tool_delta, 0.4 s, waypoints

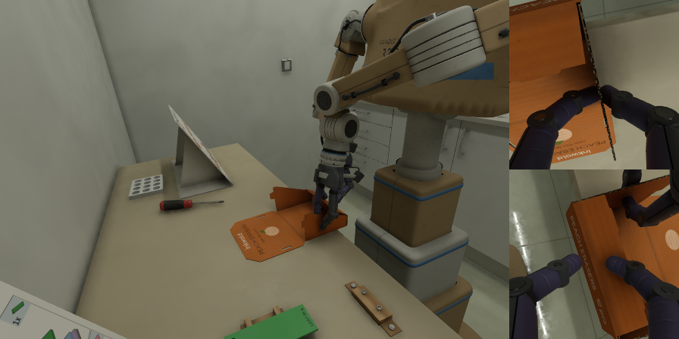R 178 375 632, -28 74 -61, -93 -37 -2, 22, tips 0 -20 146, 0 19 146. L 125 392 537, -22 96 -20, 25 -14 -96, 0, tips 0 12 145, 0 -1 145. Base. Camera 1287, -4 40 92, 100 10 0

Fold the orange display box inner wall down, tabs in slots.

R489511505515503492504t500500500i500504501 L501500501500500500500t500481491i500527483 B500500500
